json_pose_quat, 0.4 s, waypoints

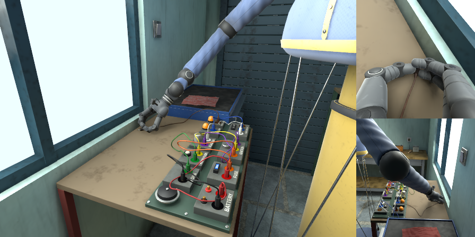R 676 -429 14, 67 20 -72, 50 -83 25, 0, tips 0 -11 157, 15 0 155, -15 17 161. Base. Camera 600 581 453, -10 -93 -36, -99 10 1
{"arm": {"position": [0.676, -0.429, 0.014], "rotation": [0.014, 0.879, 0.292, 0.377], "gripper": 0.000, "thumb": [0.000, -0.011, 0.157], "index": [0.015, 0.000, 0.155], "middle": [-0.015, 0.017, 0.161]}, "base": [0.000, 0.000, 0.000]}

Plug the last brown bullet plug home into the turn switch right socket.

{"arm": {"position": [0.676, -0.429, 0.016], "rotation": [0.013, 0.879, 0.292, 0.378], "thumb": [0.000, 0.007, 0.144], "index": [0.015, -0.009, 0.150], "middle": [-0.015, -0.007, 0.148]}}
